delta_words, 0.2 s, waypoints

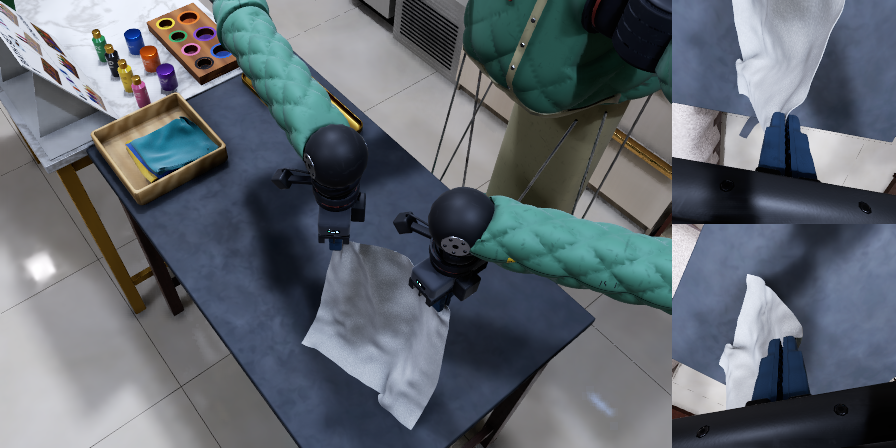R 1 849 576, 0 100 0, 6 0 100, 2. L 164 848 464, 0 100 0, 81 0 59, 2. Base. Camera 1104, 0 81 58, 100 0 0

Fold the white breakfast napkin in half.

R left 5 up 20 away 31 tipaway 1 cw 8 close 1 L left 6 up 20 away 22 cw 1 close 1 B500500500
